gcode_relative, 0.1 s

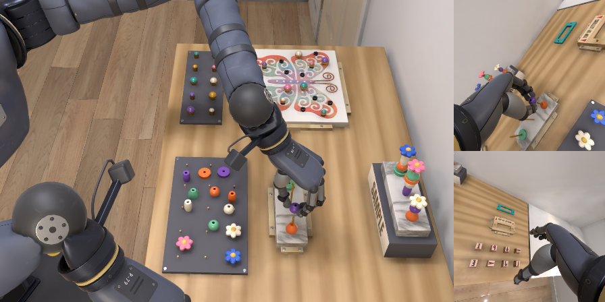R 588 -186 243, 0 0 -100, 100 0 0, 96, tips 15 -12 123, 21 106 124, 4 106 125, -13 107 122, -28 104 102. L 649 182 92, 0 0 -100, -100 3 0, 13, tips 15 -31 124, 23 -60 125, 6 -58 125, -10 -43 56, -22 -42 51. Camera 782 -426 890, -28 62 -73, 91 41 0

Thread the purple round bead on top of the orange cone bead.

T2 G91 G1 X0.1 Y0.0 Z-4.7 A0.0 B0.0 C0.0 S0.1
